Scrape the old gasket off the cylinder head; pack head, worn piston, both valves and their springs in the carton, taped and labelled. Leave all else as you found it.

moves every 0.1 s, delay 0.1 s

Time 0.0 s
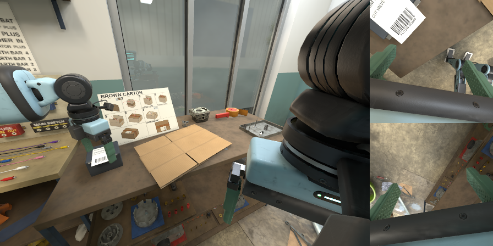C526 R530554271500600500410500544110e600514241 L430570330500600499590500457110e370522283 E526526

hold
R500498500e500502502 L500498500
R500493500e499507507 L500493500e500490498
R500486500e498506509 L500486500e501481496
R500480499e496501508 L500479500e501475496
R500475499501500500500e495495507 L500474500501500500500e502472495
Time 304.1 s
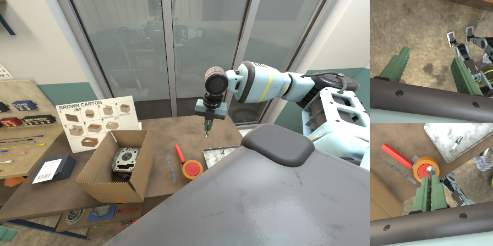C542 R523596346503600500596497474004e600544332 L391598259500600500600500509070e367551185 E465542

R440496478499496497500e437488526
R438499477499496497500e432489521
R438499477499495497500e430492515
R438501477499495497500e428495509
R437499477500496497500e428495502
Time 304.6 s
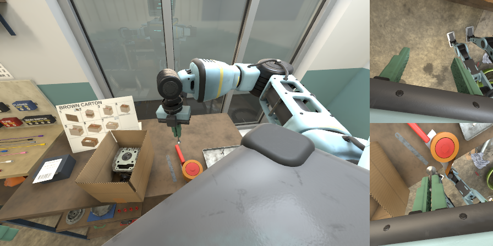C542 R490595334510599499598490482004e565539345 L390599260500600500600500509070e367551185 E465542

R438500477500496497500e429497496
R438500477499496497500e430498489
R439500477499496497500e432500482
R438499477499495497500e433500475
R438500477500495497500e434502469
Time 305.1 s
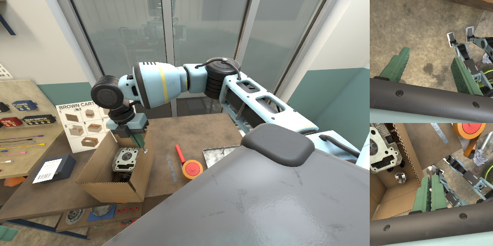C542 R456594322517598499598483490004e526537341 L390598260500600500600500509070e367551185 E465542

R440502479500496497500e438504464
R448508481500496498500e448507463
R462519485500496498500e461513467
R483538492e481521484
R502555498e499528501
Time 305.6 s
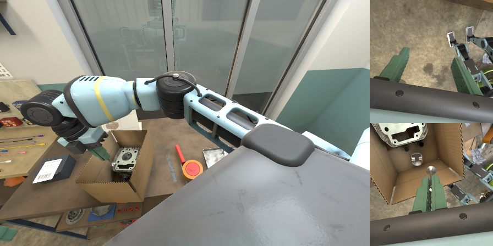C542 R430600311523597499597477497004e495541322 L391598260500600500600500509070e367551185 E465542

R512564501e508533509
R515563502e510533508
R516565501e509535505
R514563500e508533501
R513558500e506530499
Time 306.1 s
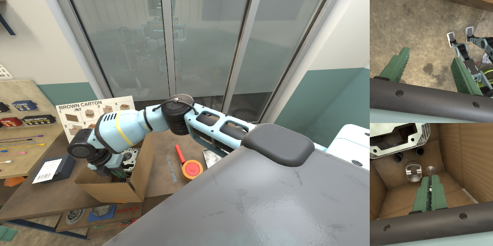C542 R436634311523597499597477498004e497558324 L391598260500600500600500509070e367551185 E465542

R511548500e505526498
R508534500e504519497
R505521500e503511497
R502510500
hold
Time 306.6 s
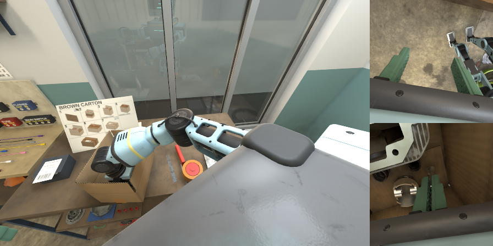C542 R441654311522597499597478498004e499570323 L390598260500600500600500509070e367551185 E465542

hold
hold
R500500501500501500510
hold
R501500500500500500500
hold
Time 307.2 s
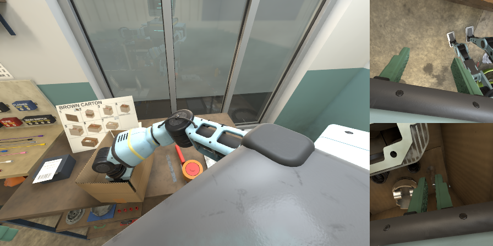C542 R441654311522597499597478497014e499571322 L390599260500600500600500509070e367551185 E465542

hold
hold
R497490500
R493472500
R490457500
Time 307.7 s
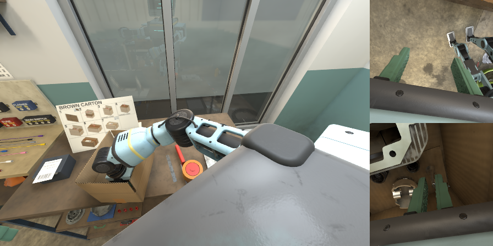C542 R441653311522597499597478497014e499570323 L391599260500600500600500509070e367551185 E465542

R489453500
R488449500e494471501
R487442500e493466499
R488438501e494466498
R492440502e497469499
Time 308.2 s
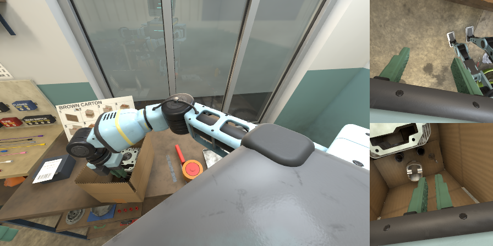C542 R435626311522598500597478497014e497555324 L390599260500600500600500509070e367551185 E465542

R508454507e510474509
R532475515e531483525
R552490522e548490536
R561498525e557495536
R563500525e561497531
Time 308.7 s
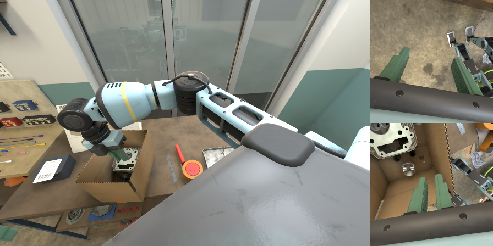C542 R445606317522598500597478497014e508543333 L391599260500600500600500509070e367551185 E465542

R563500524e563497525
R564502524e564498520
R564502525e565499514
R565502526e567500508
R565501526e567500502
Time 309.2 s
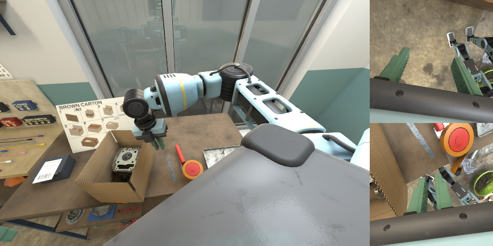C542 R479606330522598499597478497014e542542345 L391598259500600500600500509070e367551185 E465542

R565502525e567501497
R563501524e565502491
R563501525501500500500e564504485
R564500526e561504480
R565501525e557506476
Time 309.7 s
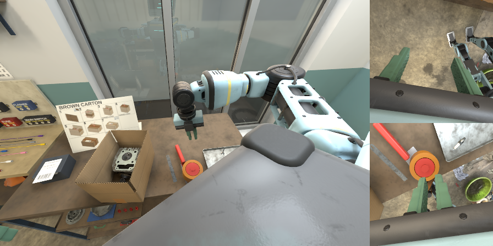C542 R514606344522598499598478497014e579543343 L390598260500600500600500509070e367551185 E465542

R564501525500500499500e554507472
R563500525e548506470
R563501524
R556508522501503501500
R543519518502508505500
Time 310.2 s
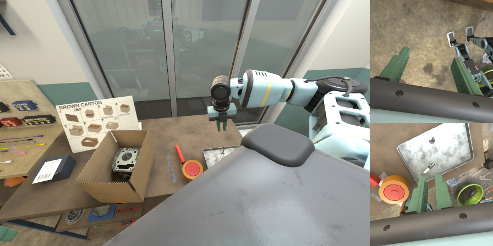C542 R549606357522598499598478497014e607546327 L391599259500600500600500509070e367551185 E465542

R526537512502515510522
R509554506503523516500
R499564503504521515500
R497567501502511508500
R497553500
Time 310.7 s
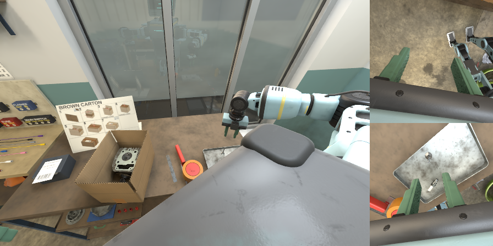C542 R561629362502600499595498469036e618551317 L391598259500600500600500509070e367551185 E465542

R498526500
R498505499501500500500
R499499499
hold
R499508501
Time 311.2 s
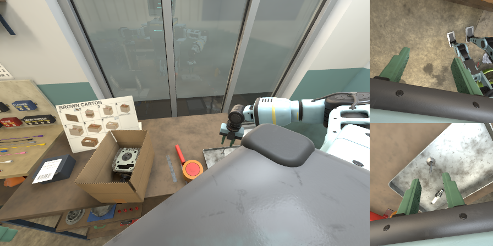C542 R560642362500600500594500466036e615552320 L391598259500600500600500509070e367551185 E465542

R499522501
R499531500
R499531500e487504512
R500523500
R500510500
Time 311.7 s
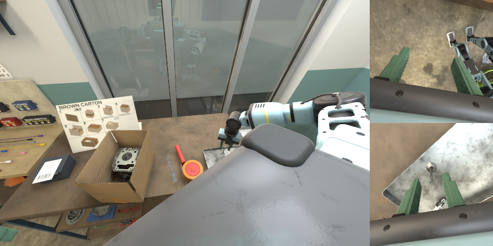C542 R560654362500600500594500466036e610554324 L391598260500600500600500509070e367551185 E465542

hold
hold
R500499501500500500497
R500499501500500500497
R499500500500500500497
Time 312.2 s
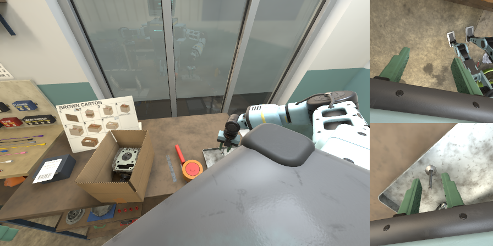C542 R560657362500600500594500466033e609555325 L390599260500600500600500509070e367551185 E465542

hold
R500500500500500500497
hold
R500500500500500500497
hold
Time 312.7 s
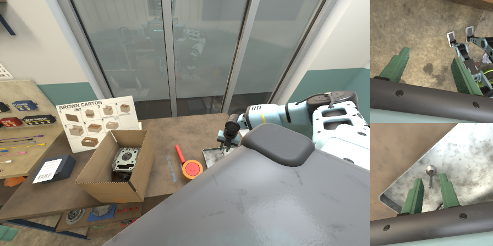C542 R560657362500600500594500466027e609555325 L390599260500600500600500509070e367551185 E465542

R500500500500500500497
hold
R500500500500500500497
hold
R500500500500500500497
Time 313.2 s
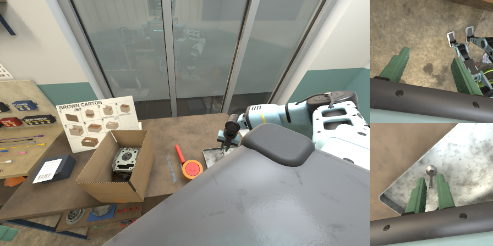C542 R560657362500600500594500466018e609555325 L390599260500600500600500509070e367551185 E465542

hold
R500500500500500500497
hold
R500500500500500500497
hold
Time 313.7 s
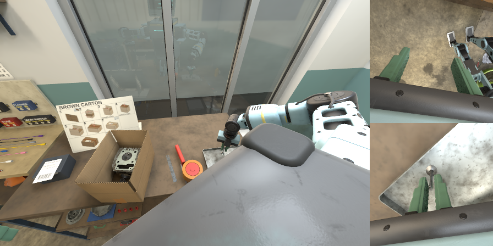C542 R560657362500600500594500466012e609555325 L390599260500600500600500509070e367551185 E465542

R500500500500500500497
hold
hold
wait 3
R500480500
R500459500
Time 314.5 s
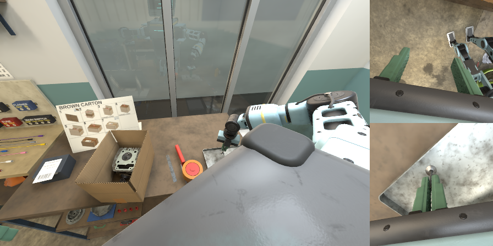C542 R560657362500600500594500466004e609555325 L390599260500600500600500509070e367551185 E465542

R500445500
R501440499
R501435499
R500433499
R496436498
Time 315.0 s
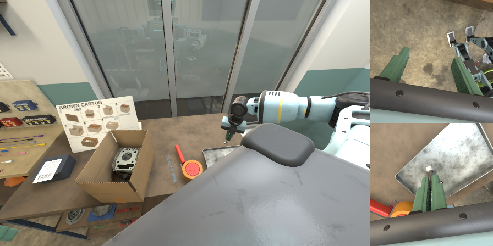C542 R560628362500600501594500466004e618551316 L390599260500600500600500509070e367551185 E465542

R491441496
R481452492499499500500
R471462488499498501500
R460474484500497502500
R451483481500496503500
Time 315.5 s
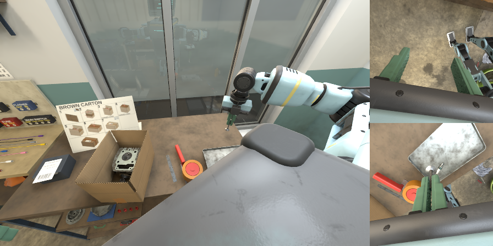C542 R552599359499600500594501467004e617548317 L390599260500600500600500509070e367551185 E465542

R442491478500495504500e473489527
R437497475500495504500e465487530
R436499474501496503500e459487531
R436500474500496504500e453489530
R436500474500495504500e451488527
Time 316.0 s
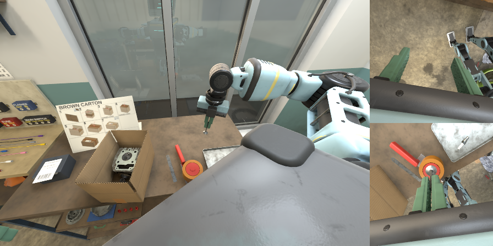C542 R521594347494600501597506475004e601542332 L391598260500600500600500509070e367551185 E465542

R436500474500495504500
R435499474500495504500
R435500474500496504500
R436500475500496504500e437494511
R436499475501495504500e437494506
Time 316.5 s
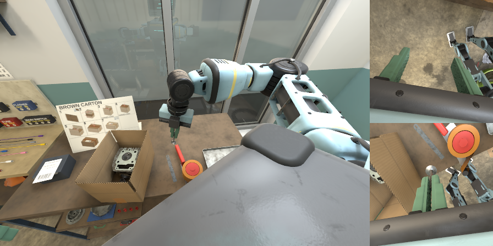C542 R487595333488599501598512484004e570538344 L390599260500600500600500509070e367551185 E465542

R436499475501495504500e436496501
R435499475500496504500e437498496
R435499475500496504500e438500491
R436500475501495504500e440502486
R441507478501496504500e446506484
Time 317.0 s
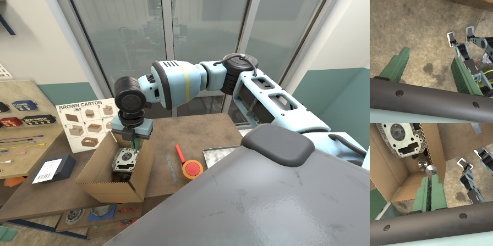C542 R452594319482598501598518492004e535535343 L391598259500600500600500509070e367551185 E465542

R448516482501496504500e454512483
R462536490e466522487
R474552497e476529490
R482564501e482536491
R484566503e484538489
